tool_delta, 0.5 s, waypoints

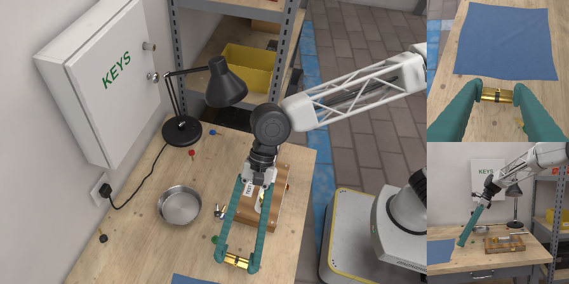R 61 906 314, -17 85 -49, -94 0 33, 69. Camera 979, -1 77 64, 100 1 0

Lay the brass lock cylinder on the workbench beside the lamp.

R367545380468500552489
